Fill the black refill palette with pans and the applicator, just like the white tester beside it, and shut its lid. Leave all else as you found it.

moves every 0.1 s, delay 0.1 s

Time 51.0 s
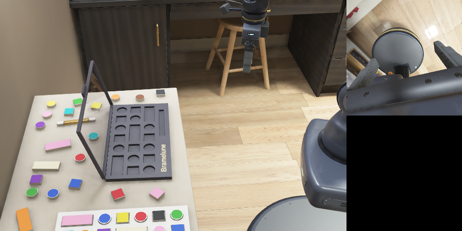C540 R553670514500600500520500598110e605567465

hold
B504501501
B515504504
B530508509
B542512512
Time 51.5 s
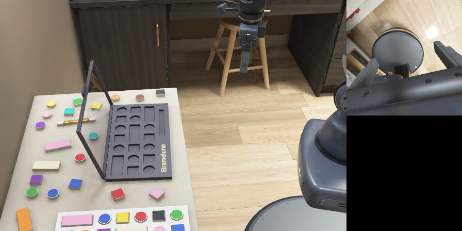C540 R549670513499600500519500598110e603567464

B550515514
B554516516
B554515516
R500500500 B548513514
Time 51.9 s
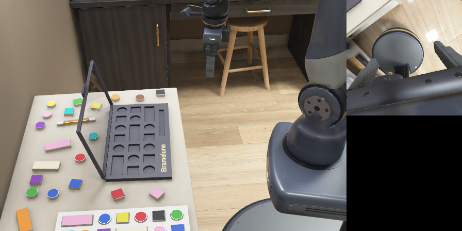C540 R522670507500600500515500599110e580567461

B538511511
B527508508
B512504504
hold
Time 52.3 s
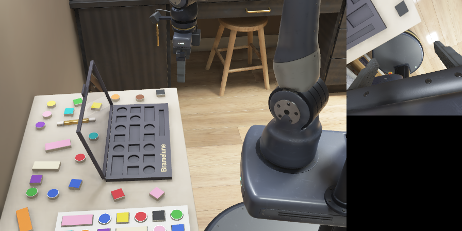C540 R504670502500600500512500599110e562567458

hold
hold
hold
hold
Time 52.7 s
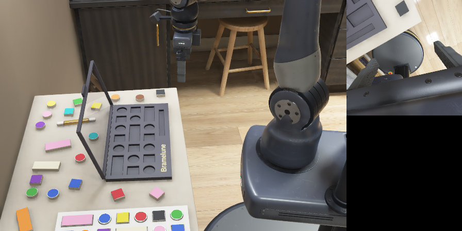C540 R505670502500600500512500599110e561567458

hold
R493507503500498500460
R484514506500495500460
R475521510500493500460
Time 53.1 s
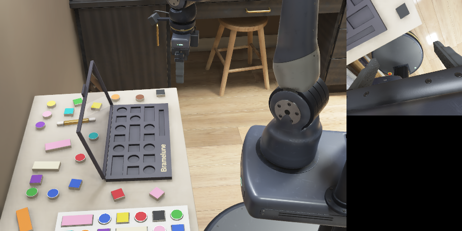C540 R503672503500600500510500600104e560567459

R470525512500492500460
R471527511500491500460
R476525509500491500460
R483520507500493501464
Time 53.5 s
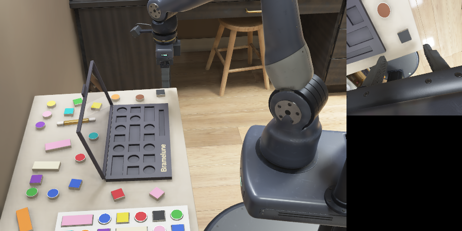C540 R490683508500600500497500600068e546572468

R490515504500496501500
R496508502500498500500
hold
hold
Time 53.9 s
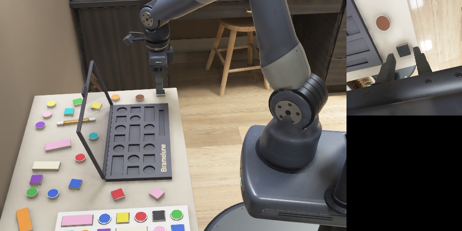C540 R486689509501600500491500600037e539576473

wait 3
R501499500
R502499500
hold
hold
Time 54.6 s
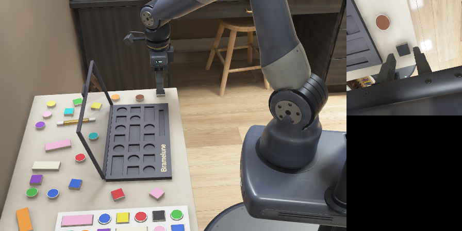C540 R487689509500600500491500600037e539575472

hold
R501506499500499501500
R502513498500498501500
R502515498500498500500
R501513499
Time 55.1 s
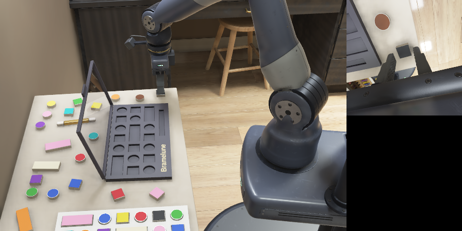C540 R487692509500600500489500599037e538576473

R501509499
R500505500
R500502500
hold
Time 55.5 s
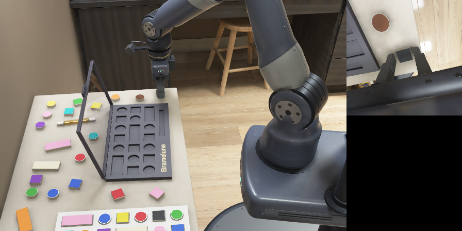C540 R487696509500600500489500599037e536577475

R501500500500500500486
hold
hold
hold
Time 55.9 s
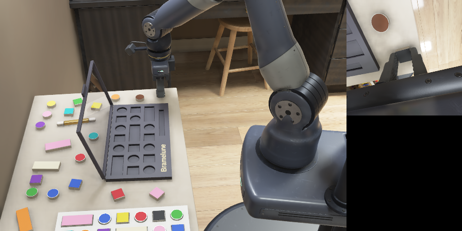C540 R487696509500600500489500599027e536578475

R501498500
R501493500500500500495
R499487498
R494483492
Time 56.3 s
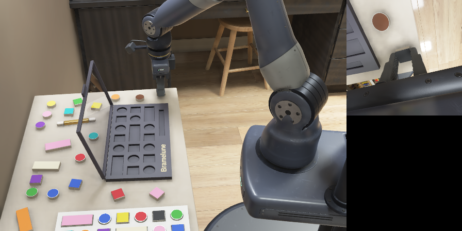C540 R487694509500600500489500599026e537577474

R487482483500501500500
R478486472500502500500
R471490463500502500500
R469497458500502500500
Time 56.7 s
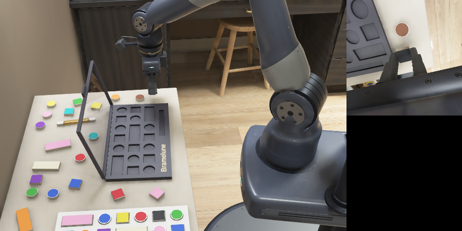C540 R480688499500600500491500600026e538575469

R469502458500502500500
R472506463499502501500
R475508469499502501500
R483508478
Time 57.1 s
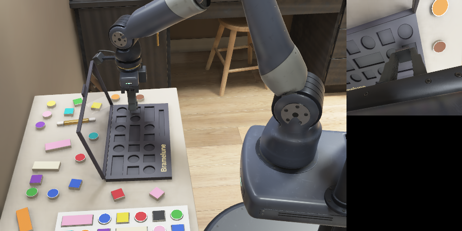C540 R467689482500600500494500600026e531577463

R490507486500501500500
R496504494
hold
hold
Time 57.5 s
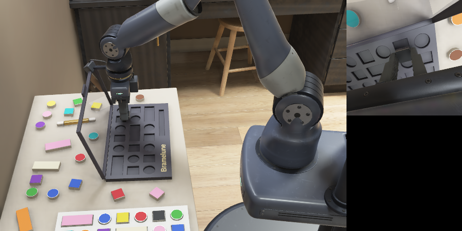C540 R463692477500600500495500600026e526579460

hold
R497500500
R493500499
R493500499
R496500499
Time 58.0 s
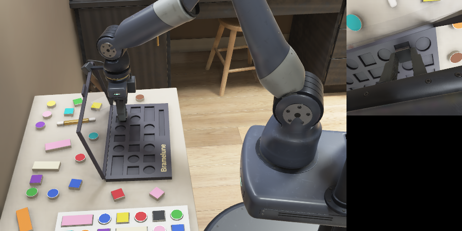C540 R461692476500600500495500600026e525580461

R499503500
R500506500
R501506500
R501504500500500500510
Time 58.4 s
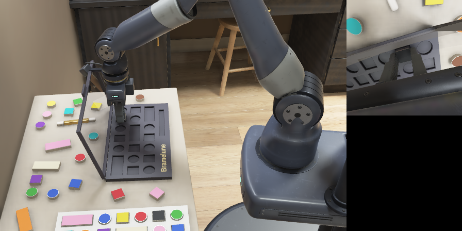C540 R460694476500600500495500600026e524581461

R501502501500500501504
R500499501
R501493500500500500500
R501488499
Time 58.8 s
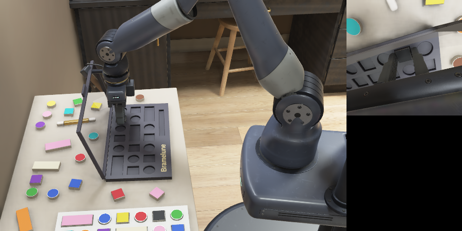C540 R460694476500600500495500600030e523581461

R502487494
R503489487500500501507
R504489473
R506489460500500501500
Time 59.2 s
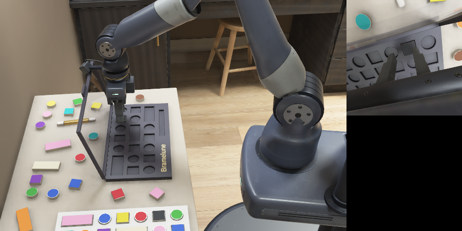C540 R461689472499600500495500600037e526579459

R506490453500500502500
R505491451
R505491451499499501500
R504492451499499502500
